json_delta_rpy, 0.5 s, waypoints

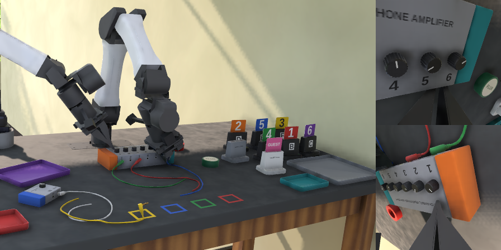R 247 265 51, 6 61 -79, -2 -79 -61, 0. L 304 404 25, -8 48 -87, -4 87 49, 7. Camera 1516 -207 434, -85 47 -22, 47 88 8

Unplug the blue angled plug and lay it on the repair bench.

{"right": {"position": {"x": -0.1, "y": 0.0, "z": 0.0}}, "left": {"position": {"x": 67.9, "y": 3.3, "z": -2.5}, "rotation": {"roll": 7.9, "pitch": -16.0, "yaw": -0.9}, "grip": 0.02}}
